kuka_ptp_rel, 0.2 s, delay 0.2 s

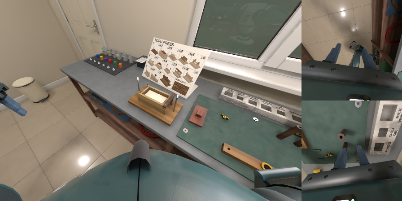R joints 93 101 -89 76 -91 94 -87, 271 -682 138, 1 1 -100, 88 -48 0, 30. L joints 138 91 -118 116 -81 108 52, 328 429 218, 0 -1 -100, 42 -91 0, 60. Torso joints 351. Base. Camera 109 -6 480, 69 -6 -72, -8 -100 0

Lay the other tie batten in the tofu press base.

R: PTP_REL {A1 -2.76, A2 -2.76, A3 -4.20, A4 -9.50, A5 4.06, A6 -5.63, A7 -2.86}
